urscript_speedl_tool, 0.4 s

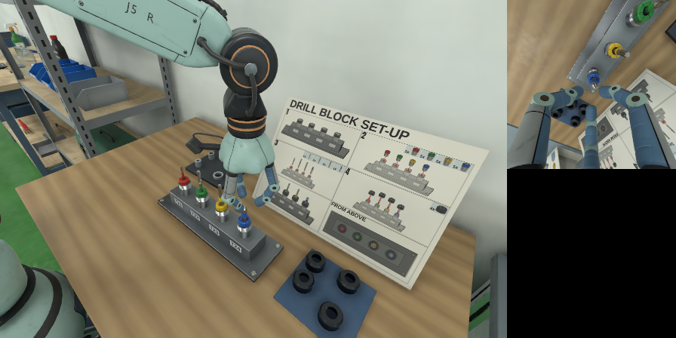R -10 321 336, 0 100 0, 58 0 81, 28, tips 0 -22 147, 19 11 147, -20 11 146. Base. Camera 481, 1 59 80, 100 -1 0

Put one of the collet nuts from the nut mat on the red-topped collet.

speedl(in_tool([-0.159, 0.001, 0.055, 0.00, 0.00, -0.05]), a=5)
rq_move(173)
set_thumb([0.000, -0.024, 0.000])
set_index([0.021, 0.012, 0.000])
set_middle([-0.020, 0.012, 0.000])
set_base([0.000, 0.000, 0.000])
